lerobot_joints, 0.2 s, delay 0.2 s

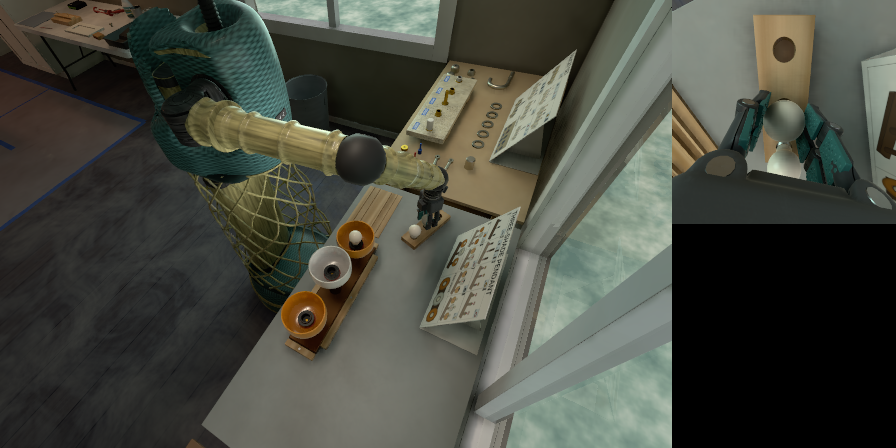R joints 95 5 45 86 -80 -45 27, 717 89 69, 1 1 -100, 75 -66 0, 44. Torso joints 826. Base. Camera 828 -752 1144, -33 51 -80, 90 43 -10
{"j1.pos": 94.7, "j2.pos": 4.9, "j3.pos": 44.6, "j4.pos": 86.1, "j5.pos": -80.1, "j6.pos": -45.2, "j7.pos": 26.5, "grip.pos": 40, "t1.pos": 826.4, "forward.pos": 0.0, "left.pos": 0.0, "turn_left.pos": 0.0}

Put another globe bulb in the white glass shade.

{"j1.pos": 102.5, "j2.pos": 8.6, "j3.pos": 47.1, "j4.pos": 93.8, "j5.pos": -77.4, "j6.pos": -48.6, "j7.pos": 26.4, "grip.pos": 34, "t1.pos": 825.3, "forward.pos": 0.0, "left.pos": 0.0, "turn_left.pos": 0.0}
